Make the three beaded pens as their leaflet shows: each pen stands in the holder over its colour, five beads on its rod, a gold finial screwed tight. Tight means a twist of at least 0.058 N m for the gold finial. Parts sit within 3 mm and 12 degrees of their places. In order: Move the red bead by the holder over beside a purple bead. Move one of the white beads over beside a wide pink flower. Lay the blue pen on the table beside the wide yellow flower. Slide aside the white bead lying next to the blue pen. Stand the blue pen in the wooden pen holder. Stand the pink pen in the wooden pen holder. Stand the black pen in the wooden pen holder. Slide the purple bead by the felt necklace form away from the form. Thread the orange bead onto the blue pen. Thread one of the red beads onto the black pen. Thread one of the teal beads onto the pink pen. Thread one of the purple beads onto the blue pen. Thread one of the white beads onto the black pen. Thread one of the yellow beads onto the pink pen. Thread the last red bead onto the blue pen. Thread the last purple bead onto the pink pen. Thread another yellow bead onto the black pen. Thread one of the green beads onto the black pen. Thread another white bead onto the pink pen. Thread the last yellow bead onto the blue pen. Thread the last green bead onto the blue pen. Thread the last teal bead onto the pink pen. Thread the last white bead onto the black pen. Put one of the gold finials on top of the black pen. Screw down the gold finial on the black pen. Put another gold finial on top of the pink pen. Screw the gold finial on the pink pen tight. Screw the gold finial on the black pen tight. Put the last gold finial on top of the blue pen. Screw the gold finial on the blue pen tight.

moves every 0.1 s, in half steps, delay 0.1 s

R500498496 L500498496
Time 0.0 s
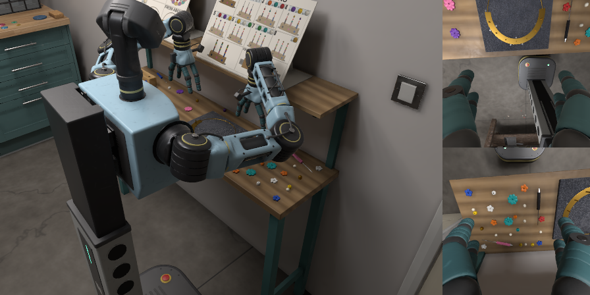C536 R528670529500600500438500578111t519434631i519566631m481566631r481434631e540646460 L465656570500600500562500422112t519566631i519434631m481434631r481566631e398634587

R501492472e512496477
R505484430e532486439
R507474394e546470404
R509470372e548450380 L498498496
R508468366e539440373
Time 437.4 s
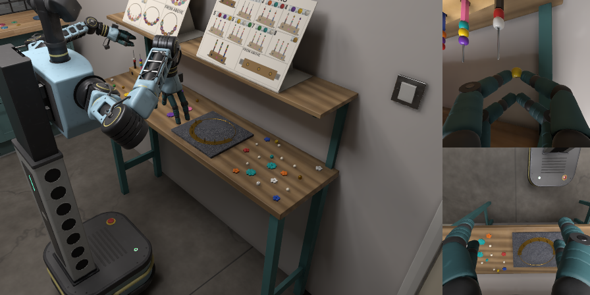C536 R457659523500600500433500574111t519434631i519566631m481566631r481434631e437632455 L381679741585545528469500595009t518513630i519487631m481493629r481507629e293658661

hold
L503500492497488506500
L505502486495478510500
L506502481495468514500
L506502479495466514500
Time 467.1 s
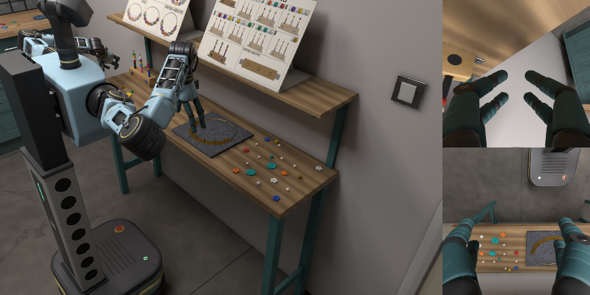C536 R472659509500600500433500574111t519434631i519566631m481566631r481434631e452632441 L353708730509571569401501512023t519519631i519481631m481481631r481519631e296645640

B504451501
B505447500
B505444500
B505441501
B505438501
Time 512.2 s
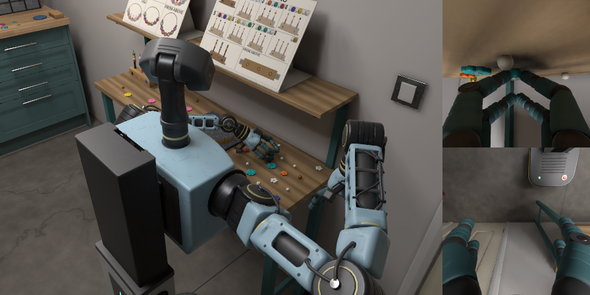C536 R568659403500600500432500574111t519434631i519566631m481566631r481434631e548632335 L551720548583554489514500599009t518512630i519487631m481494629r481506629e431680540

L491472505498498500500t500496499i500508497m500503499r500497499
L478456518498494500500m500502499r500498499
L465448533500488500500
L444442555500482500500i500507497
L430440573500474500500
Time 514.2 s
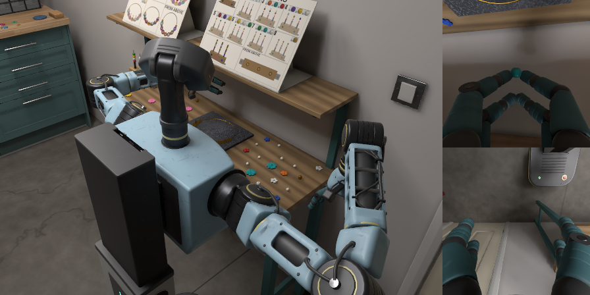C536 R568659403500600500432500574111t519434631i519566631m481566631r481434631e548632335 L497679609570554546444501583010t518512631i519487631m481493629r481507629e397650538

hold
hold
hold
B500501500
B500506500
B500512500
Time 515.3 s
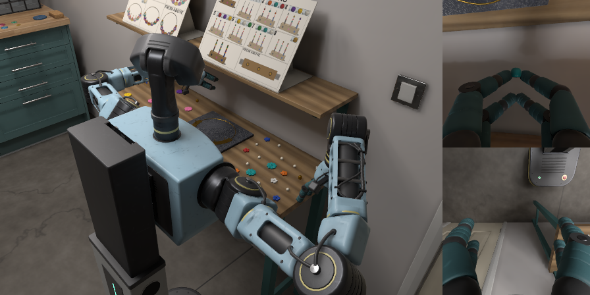C536 R559660413499600500432499574111t519434631i519566631m481566631r481434631e538632346 L488679619569554547443501582010t518512631i519487631m481493629r481507629e387650549

B500547501
B500552500
B500556500
B500560500
B500563501
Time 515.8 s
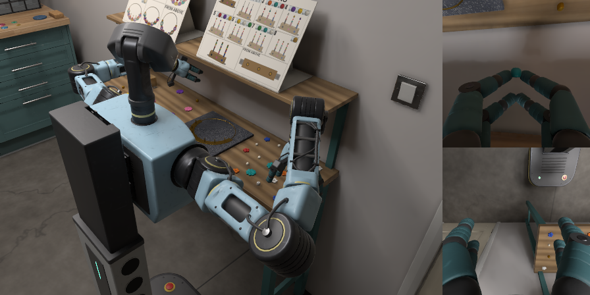C536 R543659431499600500432500574111t519434631i519566631m481566631r481434631e523632362 L471679637569554547443501582010t518512631i519487631m481493629r481507629e372650565

B500566501
B500567501
B500569500
B500570500
B500571500
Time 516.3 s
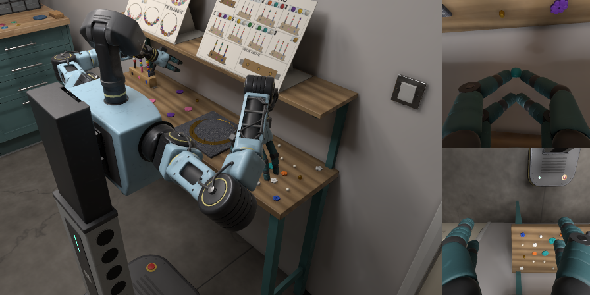C536 R519659457500600500432500573111t519434631i519566631m481566631r481434631e499632388 L447679663569554547443501582010t518512631i519487631m481493629r481507629e348650591

B500570501
B500569501
B500567500
B500565500
B500562500
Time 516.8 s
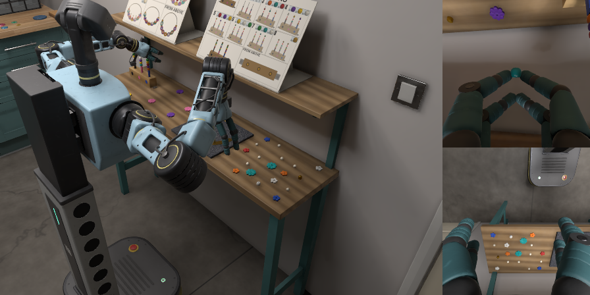C536 R491659487500600500432500573111t519434631i519566631m481566631r481434631e469632421 L419679693569554547443501582010t518512631i519487631m481493629r481507629e317650623

B500559501
B500556501
B500552500
B500546500
B500541500
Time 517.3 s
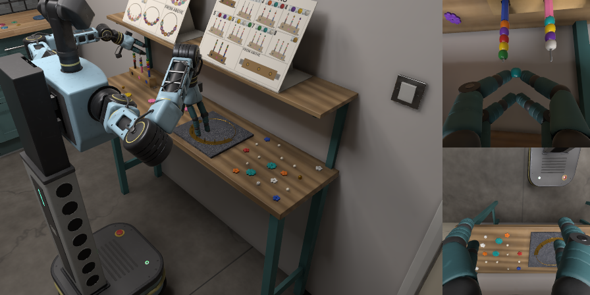C536 R472659508500600500432500573111t519434631i519566631m481566631r481434631e453632439 L399679714569554548443501582010t518512631i519487631m481493629r481507629e301650641

B500536500
B500530500
B500524501
B500518500
B500511500
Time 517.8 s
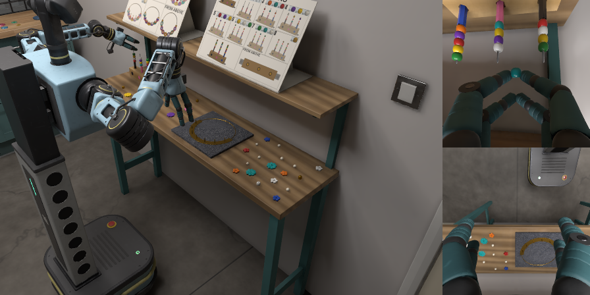C536 R459659522500600500432500573111t519434631i519566631m481566631r481434631e439632453 L386679728569554548443501582010t518512631i519487631m481493629r481507629e287650655

hold
hold
hold
hold
hold
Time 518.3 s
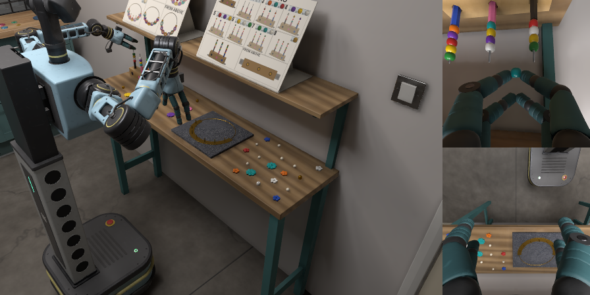C536 R458659523500600500432500573111t519434631i519566631m481566631r481434631e438632454 L385679728569554548443501582010t518512631i519487631m481493629r481507629e286650656

L509504491500486500500
L522506480500470502500
L533506473500458502500
L535504471502454500500
L535502473502454498500
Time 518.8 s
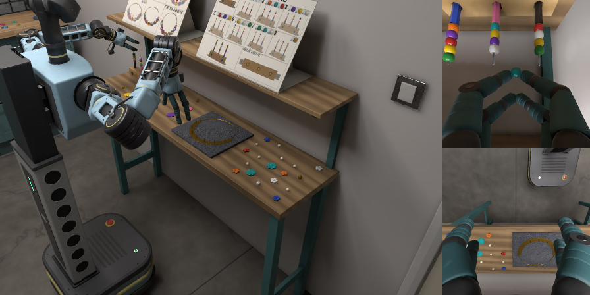C536 R458659523500600500432500573111t519434631i519566631m481566631r481434631e439632454 L388680726562556555433501574009t518512631i519487631m481493629r481507629e288652657

L533502475502456498500
L522500482502466498500
L513498489
hold
hold
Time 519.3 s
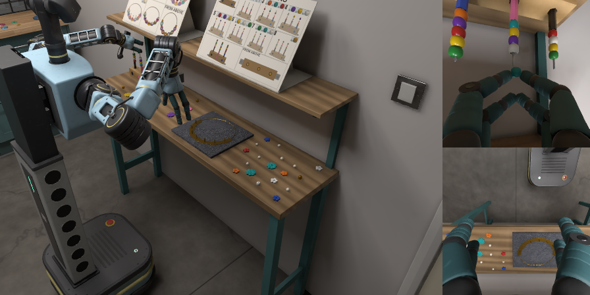C536 R458659523500600500432500573111t519434631i519566631m481566631r481434631e438632454 L393681723545555571415500553009t518512631i519487631m481493629r481507629e296659660

hold
hold
L500502498
L500504498
L500506498
L500506498
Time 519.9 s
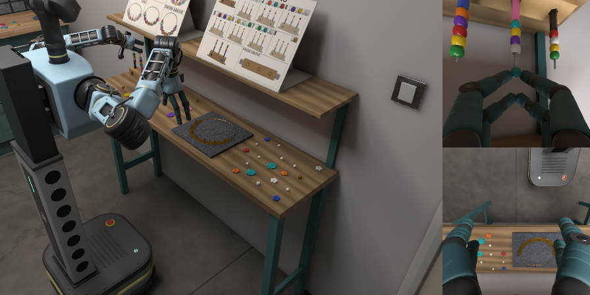C536 R458659523500600500432500573111t519434631i519566631m481566631r481434631e438632454 L394681723545555571415500553009t518512631i519487631m481493629r481507629e297660660

hold
hold
hold
hold
L498508498
L498516498
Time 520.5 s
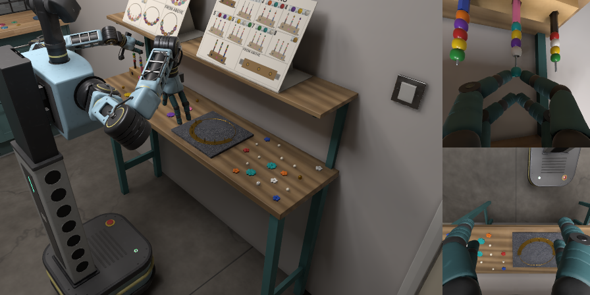C536 R458659523500600500432500573111t519434631i519566631m481566631r481434631e438632454 L394682722545555571415500553009t518512631i519487631m481493629r481507629e297660660

L498520498
L498518498500502498500
L500512498
Lt500497499i500506498
Lt500499500i500502500m500501500r500499500
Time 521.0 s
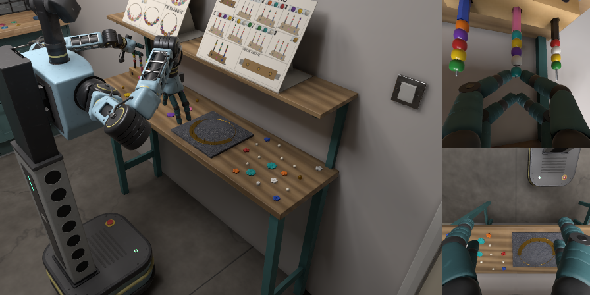C536 R458659523500600500432500573111t519434631i519566631m481566631r481434631e438632454 L394686722545554571416501554009t518512631i519487631m481493629r481507629e296660660

Lt500501500i500499500m500499500r500501500
Lt500503500i500497500m500497500r500503500
Lt500505500i500495500m500495500r500505500
Lt500506500i500494500m500491501r500509501
Li500496500m500491502r500509502
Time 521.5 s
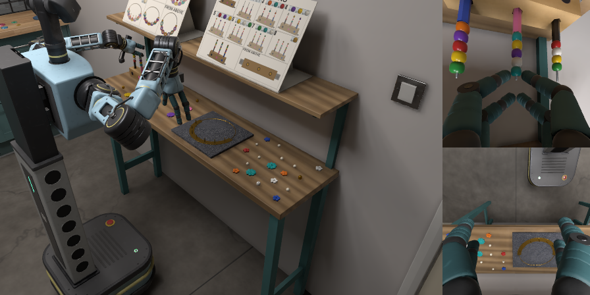C536 R458659523500600500432500573111t519434631i519566631m481566631r481434631e438632454 L394686722546554571416501554015t518515631i519484631m481491629r481509629e296661660

Lm500493502r500507502
L496498496r500505501
L484496476m500497500
L472494455t500502500i500498500m500496500r500504500
L471496435498506502500
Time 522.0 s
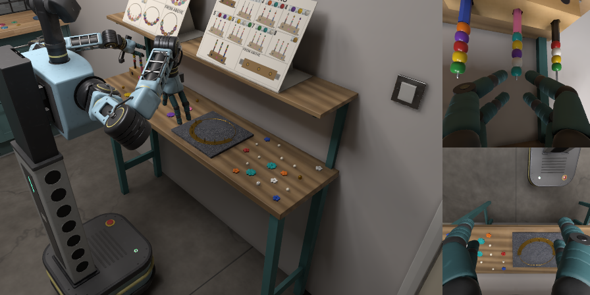C536 R458659523500600500432500573111t519434631i519566631m481566631r481434631e438632454 L393686721546554571416501554023t518520631i519480631m481482631r481519631e295660659

L480502424498514502500t500502500i500498500
L497510415496526502500
L511520411496536504500
L522526406494542503500
L528528402495546506500
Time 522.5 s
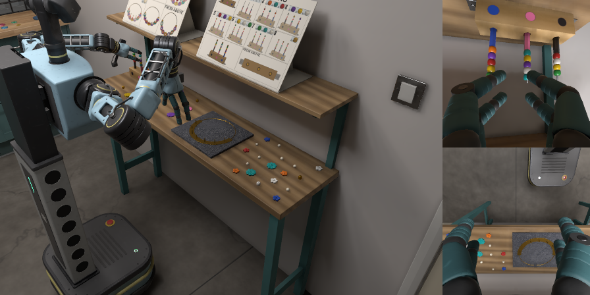C536 R458659523500600500432500573111t519434631i519566631m481566631r481434631e439632454 L391687705554556563424500565028t518522631i519478631m481478631r481522631e286651655

L532530399493548505500
L534530399495550506500
L534530399495552506500
L532530399495552506500
L533530397495552506500
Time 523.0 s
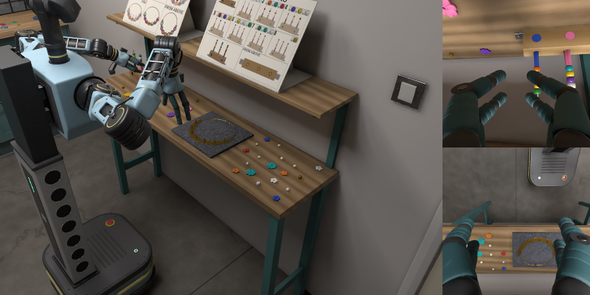C536 R458659523500600500432500573111t519434631i519566631m481566631r481434631e439632454 L398693686568560543447500585028t518522631i519478631m481478631r481522631e285650655

L534530399495550506500
L535528397497550506500
L534528399497550506500
L534530399497550506500
L534530399497550506500e537540514
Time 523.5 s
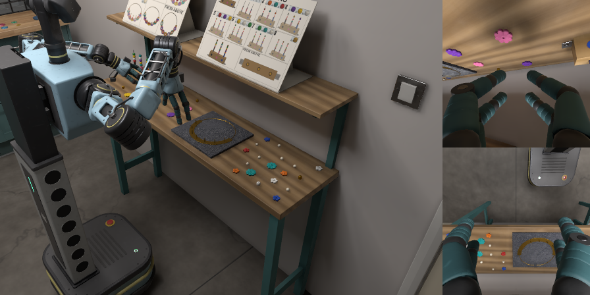C536 R458659523500600500432500573111t519434631i519566631m481566631r481434631e439632454 L405699665576564516480500598028t518522631i519478631m481478631r481522631e287655656

L532530399499550506500
L532528399499550506500
L532528399501550506500
L532526405501548506500
L521520430500534504500
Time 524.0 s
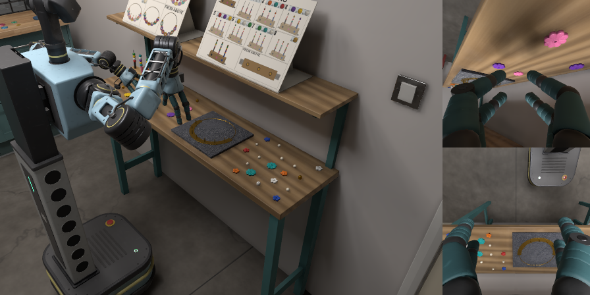C536 R458659523500600500432500573111t519434631i519566631m481566631r481434631e439632454 L413706642573567486518500598028t518522631i519478631m481478631r481522631e298667659

L510510461
hold
L498500496500502500500
hold
hold
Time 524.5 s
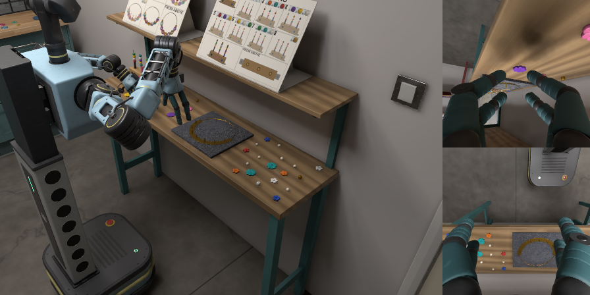C536 R458659523500600500432500573111t519434631i519566631m481566631r481434631e438632454 L415708635570568478529501596028t518522631i519478631m481478631r481522631e301669659

B500499500
B500495500
B500489500
L500498496 B500482500
B500476499
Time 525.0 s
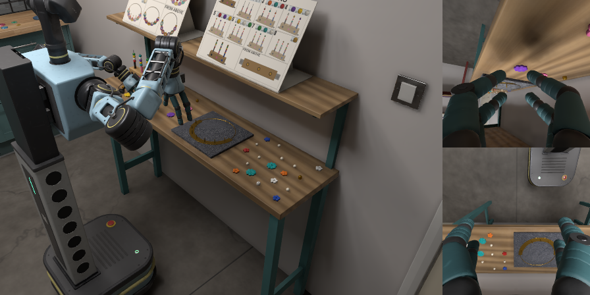C536 R459659521500600500432500573111t519434631i519566631m481566631r481434631e440632453 L417708633570568478529501596028t518522631i519478631m481478631r481522631e303669658

B500470499
B500465499
B500460500
B500455500
B500451499
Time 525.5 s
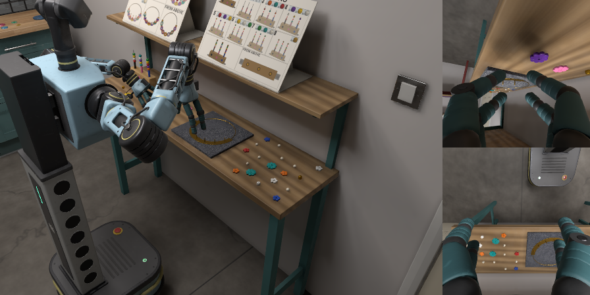C536 R474659505500600500432500573111t519434631i519566631m481566631r481434631e455632436 L431708617570568478529501596028t518522631i519478631m481478631r481522631e318669642

B500447499
B500442499
B500439499
B500436499
B500434499
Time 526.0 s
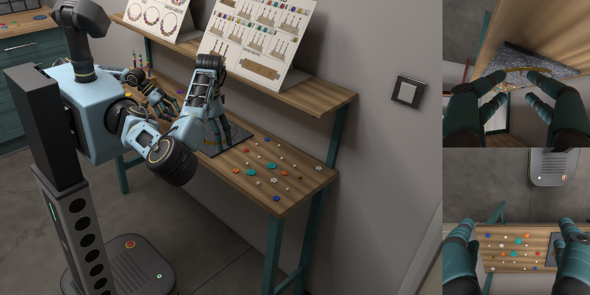C536 R493659484500600500432500574111t519434631i519566631m481566631r481434631e471632418 L451708597569568478530501595028t518522631i519478631m481478631r481522631e335669624

B499432499
B499430499
B500429499
B500429498
B500430498
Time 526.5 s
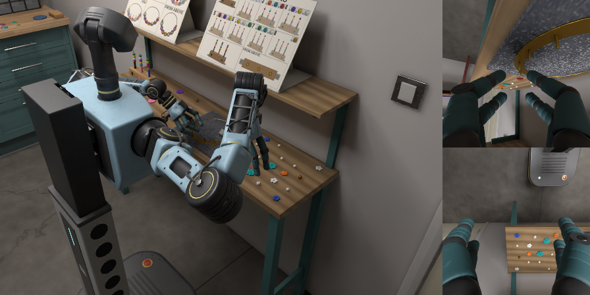C536 R521659453500600500433500574111t519434631i519566631m481566631r481434631e500632385 L479708566569568477530501595028t518522631i519478631m481478631r481522631e365669592

B500430499
B500431499
B500433499
B500436499
B500439499
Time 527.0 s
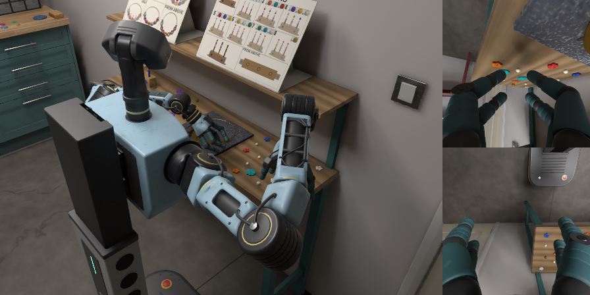C536 R545660426499600500433499574111t519434631i519566631m481566631r481434631e525632358 L504708539569568477531501595028t518522631i519478631m481478631r481522631e390669565

B500442499
B500445499
B500449499
B500454499
B500459500
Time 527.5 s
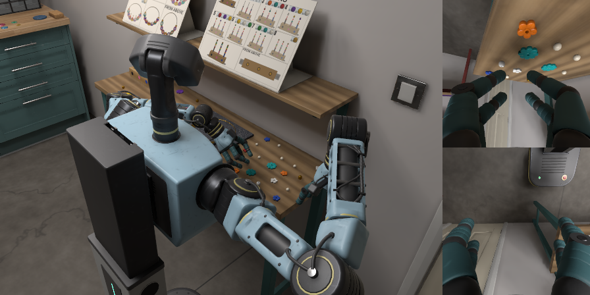C536 R564660404499600500433499574111t519434631i519566631m481566631r481434631e543632336 L524708517569569477531501595028t518522631i519478631m481478631r481522631e410669544

B499464500
B499469499
B500475499
B500481500
B500487500
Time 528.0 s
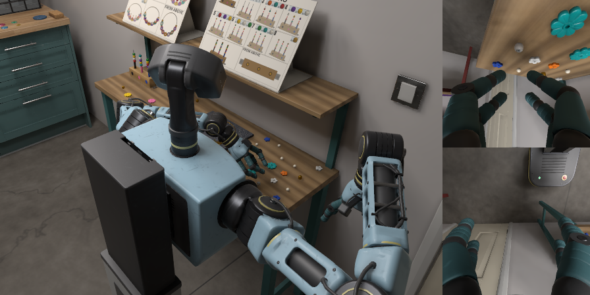C536 R574660393499600500433499575111t519434631i519566631m481566631r481434631e552632326 L533708506569569477531501595028t518522631i519478631m481478631r481522631e419669534

B500493500
hold
hold
hold
hold
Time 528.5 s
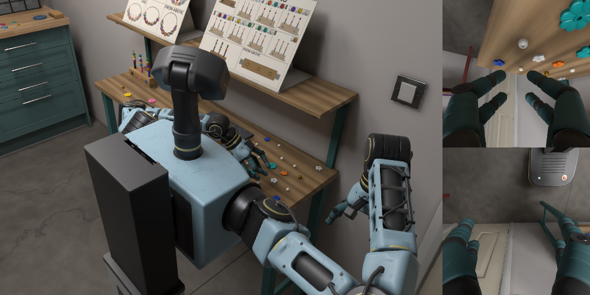C536 R575659392500600500433500575111t519434631i519566631m481566631r481434631e555632323 L535708505569568477531501595028t518522631i519478631m481478631r481522631e422669531

hold
L498518504497500490500
L493536509494500479500
L490548515492500475500
L490546515494500475500
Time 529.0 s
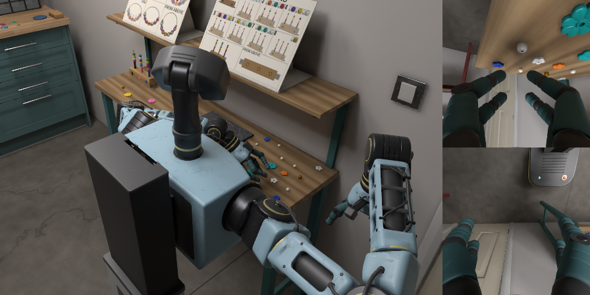C536 R576659391499600500433500575111t519434631i519566631m481566631r481434631e555632323 L535712505573563475531501595028t518522631i519478631m481478631r481522631e420669530

L495540512496498481500
L497534506497498488500
L500526502
L500520500
L500514498
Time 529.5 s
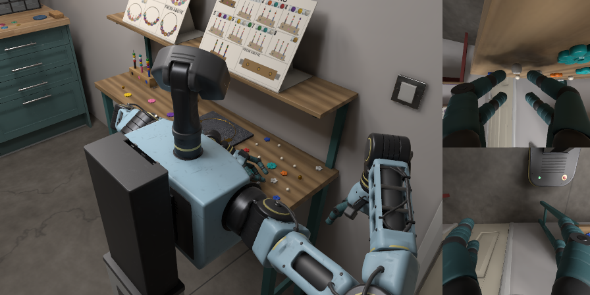C536 R576659392500600500433500575111t519434631i519566631m481566631r481434631e555632323 L534719507580555474531500595028t518522631i519478631m481478631r481522631e416671528

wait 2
L498500500
hold
Lt500490500i500505500m500510500r500490500
Li500506500
Lt500499499i500503499m500502499r500498499
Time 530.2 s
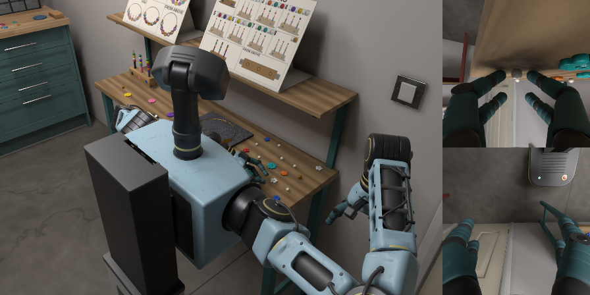C536 R575659391500600500433500575111t519434631i519566631m481566631r481434631e555632323 L535720507580555474531500595022t518517631i519480631m481482631r481518631e417672528

Lt500496499i500510498m500507498r500493498
hold
Lt500495499i500509498
Li500504499
Lm500501500r500499500
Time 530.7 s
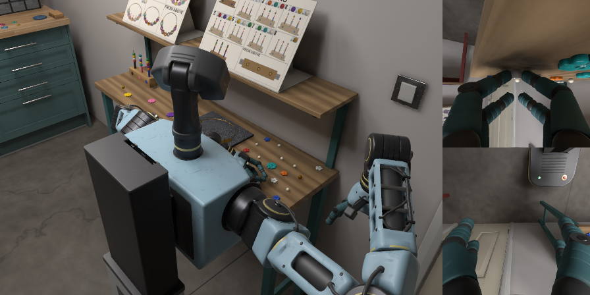C536 R575659392500600500433500575111t519434631i519566631m481566631r481434631e555632323 L535720507580555474531500595011t518514631i519487630m481490629r481510629e417672528

hold
Li500504499
L498496500
L496486500
L493472505500500498500i500505499
